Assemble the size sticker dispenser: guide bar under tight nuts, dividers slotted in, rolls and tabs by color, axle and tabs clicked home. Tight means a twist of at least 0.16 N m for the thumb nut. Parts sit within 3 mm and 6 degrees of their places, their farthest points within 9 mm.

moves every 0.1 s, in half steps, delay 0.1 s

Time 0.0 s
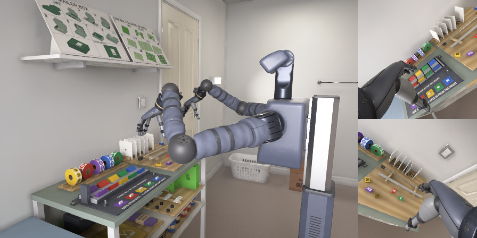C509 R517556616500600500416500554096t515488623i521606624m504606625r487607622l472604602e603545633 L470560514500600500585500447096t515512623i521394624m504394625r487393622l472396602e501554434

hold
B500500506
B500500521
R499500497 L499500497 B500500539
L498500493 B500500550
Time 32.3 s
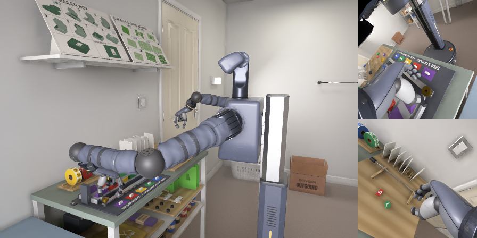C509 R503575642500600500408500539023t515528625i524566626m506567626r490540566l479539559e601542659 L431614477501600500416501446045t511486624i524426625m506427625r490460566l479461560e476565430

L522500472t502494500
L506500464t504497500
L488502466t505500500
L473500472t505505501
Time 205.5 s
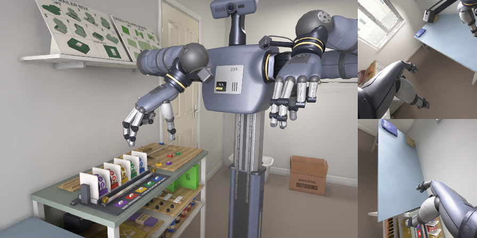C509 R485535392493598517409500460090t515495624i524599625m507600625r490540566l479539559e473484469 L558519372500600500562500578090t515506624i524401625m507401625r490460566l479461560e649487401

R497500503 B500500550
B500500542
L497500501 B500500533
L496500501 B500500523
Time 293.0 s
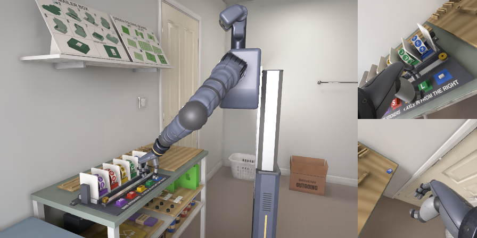C509 R525575698500600500422500563035t515521624i523571625m506572625r490540566l479539560e610480683 L464611519500600500590500457035t515478624i524428625m506428625r490459564l478461559e510528439

R484510499t500493500i500508500m500507500 L499482497r500500502
R465522497 L494462492500498500500
R439536494500502500500m500503500 L480438478500494500500
R420548492 L466422463500490500500
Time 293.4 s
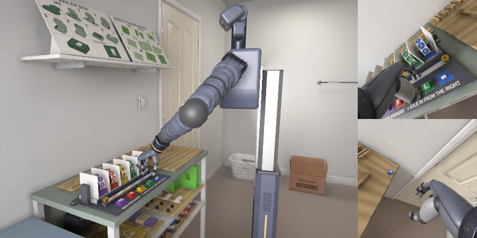C509 R520578697500600500422501563048t515515624i523579625m506579625r490540566l479539560e607483685 L463606518500600500591500458035t515478624i524428625m506428625r490459566l478461559e510526437

R410554491501502503500 L457416452500488500500
R408554490501502503500 L456418449500486500500
R411554489502502501500e413566500 L456420449500486500500
R411554489 L458422450500486500500
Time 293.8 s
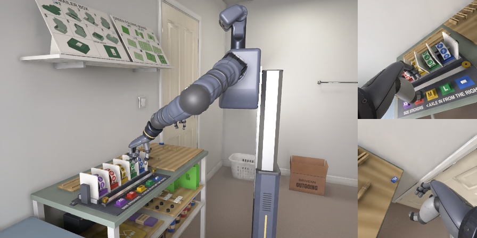C509 R503588696500600500423500564049t515515624i523579625m506579625r490540566l479539560e591498687 L455590509500600500594500465035t515478624i524428625m506428625r490459566l478461559e511514431

R408554490502502501500 L463438458500488500500
R408556490 L474458470500492500500
R410554491500502500500 L485476482
R417550491 L492488491
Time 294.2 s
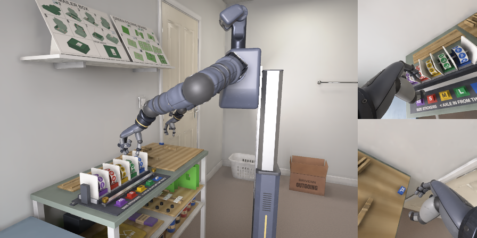C509 R481602693500600500424500565049t515515624i523579625m506579625r490540566l479539560e572512685 L447576500500600500596501473035t515478624i523428625m506428625r490459566l478461559e513506427

R433540492501502503500e430536470
R453528495 L501500498500498500500
R473516499
R489508501
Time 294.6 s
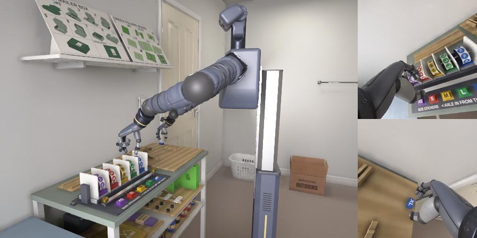C509 R469609692500600500424500565049t515515624i523579625m506579625r490540566l479539560e557520678 L446575499500600500597500474035t515478624i523428625m506428625r490459566l478461559e513505427

hold
hold
R500500500 L500500500
hold
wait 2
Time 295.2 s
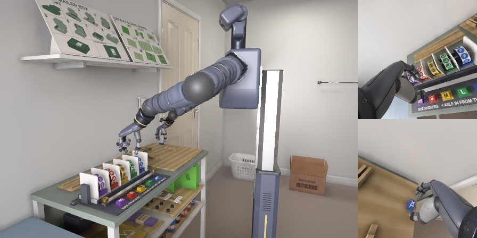C509 R467610692499600500424499566049t515515624i523579625m506579625r490540566l479539560e556521677 L447575499500600500597500474035t515478624i523428625m506428625r490459566l478461559e513505427

R502512501501500498500t500506500i500496500m500495500
R502526501499500497500
R500530500t500505500i500495500m500495500
R499526502t500504500i500496500m500495500
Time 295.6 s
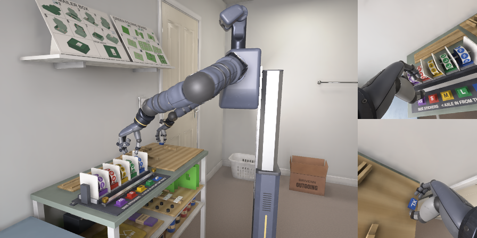C509 R467614692500600500424501565041t515519624i523576625m506575625r490540566l479539560e555522676 L447575499500600500597500474035t515478624i523428625m506428625r490459566l478461559e513505427

R500516500t500504500i500496500m500495500
R502508501i500496500m500495500
Rt500504500i500496500m500495500
R500500500t500504500i500496500m500495500
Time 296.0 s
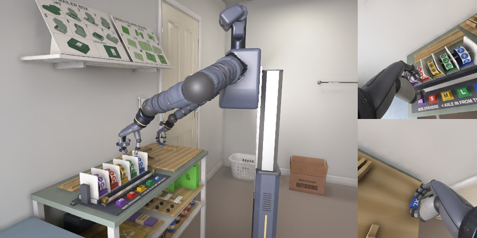C509 R467617692500600500424501565031t515523624i523571625m506569626r490540566l479539560e553524675 L446575499500600500597500474035t515478624i523428625m506428625r490459566l478461559e513505427

Rt500499500i500496501m500499500
Ri500496500
R500496500t500506499i500499500m500496499
R501480496t501516496i500497498m500492497r500501498l500500498
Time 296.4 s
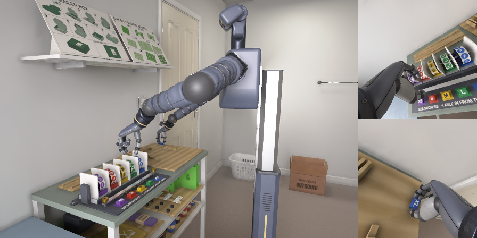C509 R467617692500600500424500566030t515522625i524567626m506567626r490540566l479539560e553524675 L446575499500600500597500474035t515478624i523428625m506428625r490459566l478461559e513505427

R501460485500496500500t502524494i499493498m500490496r500500497
R502442456500486500500i499491498m499489496l501500497
R503436423500474500500i499491498m499488496r500500497
R502444399500466500500i499490497m499488495r500500497l501500498e517470518
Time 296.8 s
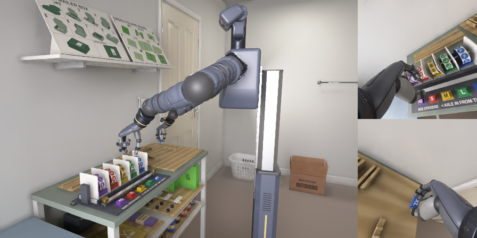C509 R467608686500600500420500560026t516526624i524568625m506567626r490540563l479539557e557521678 L446575499500600500597500474035t515478624i523428625m506428625r490459566l478461559e513505427

R502458387500464500500r500500497l500500498e507478511
R503470385500462500500r500500497l500500498
R503478385498462499500
R503484385498462499500i499491498m500489496r500501497l500500498
